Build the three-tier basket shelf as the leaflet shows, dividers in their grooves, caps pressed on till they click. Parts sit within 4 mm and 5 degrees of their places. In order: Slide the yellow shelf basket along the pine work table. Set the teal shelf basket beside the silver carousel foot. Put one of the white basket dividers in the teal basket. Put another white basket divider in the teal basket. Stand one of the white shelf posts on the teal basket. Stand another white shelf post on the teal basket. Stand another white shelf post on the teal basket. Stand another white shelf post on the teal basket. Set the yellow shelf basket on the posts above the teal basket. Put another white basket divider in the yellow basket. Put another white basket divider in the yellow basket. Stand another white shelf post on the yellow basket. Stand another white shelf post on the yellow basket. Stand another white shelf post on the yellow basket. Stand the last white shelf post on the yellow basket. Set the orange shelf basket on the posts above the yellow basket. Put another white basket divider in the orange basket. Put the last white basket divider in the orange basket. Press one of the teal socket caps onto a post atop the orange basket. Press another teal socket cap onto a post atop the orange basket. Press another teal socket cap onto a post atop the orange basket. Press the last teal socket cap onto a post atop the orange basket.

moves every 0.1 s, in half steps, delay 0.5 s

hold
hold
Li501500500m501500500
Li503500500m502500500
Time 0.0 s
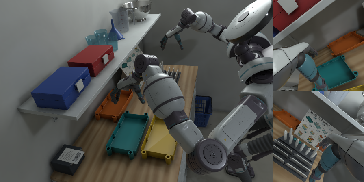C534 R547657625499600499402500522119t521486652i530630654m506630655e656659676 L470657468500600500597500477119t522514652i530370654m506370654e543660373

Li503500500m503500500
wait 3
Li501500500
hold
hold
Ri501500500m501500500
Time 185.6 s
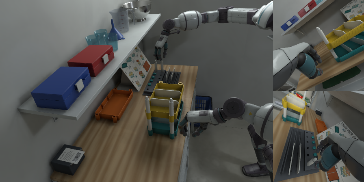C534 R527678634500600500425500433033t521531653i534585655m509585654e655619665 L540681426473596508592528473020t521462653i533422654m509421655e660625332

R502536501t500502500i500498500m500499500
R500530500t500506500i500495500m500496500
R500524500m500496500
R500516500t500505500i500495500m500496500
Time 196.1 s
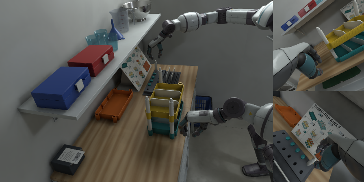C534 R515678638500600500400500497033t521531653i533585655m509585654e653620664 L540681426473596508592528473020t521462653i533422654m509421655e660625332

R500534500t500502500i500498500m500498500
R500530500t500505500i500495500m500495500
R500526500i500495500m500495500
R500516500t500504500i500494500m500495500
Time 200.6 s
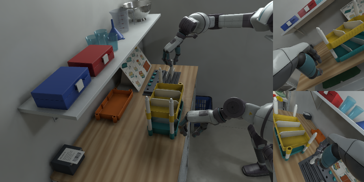C534 R539654553499600500404499471010t521542653i534571654m509574654e630627652 L540681426473596508592528473020t521462653i533422654m509421655e660625332

R514496454500496500500
R507512473498496499500
hold
R501506498
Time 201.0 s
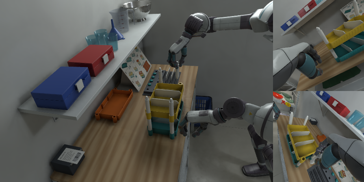C534 R545647533499600500406499465010t521542653i534571654m509574654e616629642 L540681426473596508592528473020t521462653i533422654m509421655e660625332

hold
hold
hold
R500508500
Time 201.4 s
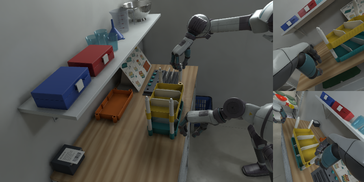C534 R546648526499600500407499463010t521542653i534571654m509574654e611631638 L540681426473596508592528473020t521462653i533422654m509421655e660625332

R499514502
R499520502
R499520502
R500522500
R500524500
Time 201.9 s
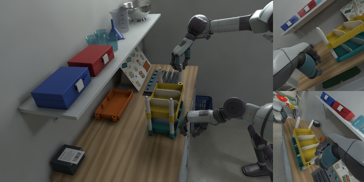C534 R546648526499600499407499463010t521542653i534571654m509574654e612631638 L540681426473596508592528473020t521462653i533422654m509421655e660625332

R500522500
R500520500
R500512500
hold
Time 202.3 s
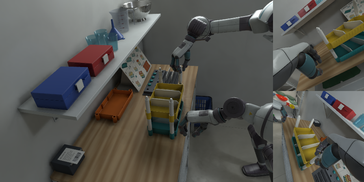C534 R546652526499600499407499463010t521542653i534571654m509574654e613633638 L540681426473596508592528473020t521462653i533422654m509421655e660625332

hold
hold
Le496488499
Le492478499
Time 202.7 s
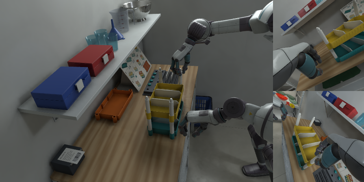C534 R546656526499600499407499463010t521542653i534571654m509574654e614635639 L540681426473596508592528473020t521462653i533422654m509421655e660625332

Le492472497
Le492472497
L500500500501500498500e492474497
Le492474497
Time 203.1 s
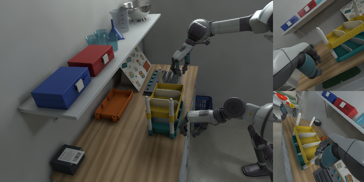C534 R546656526499600499407499463010t521542653i534571654m509574654e614635639 L540681426473596508592528473020t521462653i533422654m509421655e660625332

Le492474497
R500504500501500498500 Le492476499
Le492476499
Le492472499
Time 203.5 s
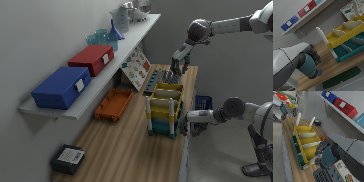C534 R546656526499600499407499463010t521542653i534571654m509574654e614635639 L540681426473596508592528473020t521462653i533422654m509421655e658619331

hold
Le494478500
Le489474502
Le492470499
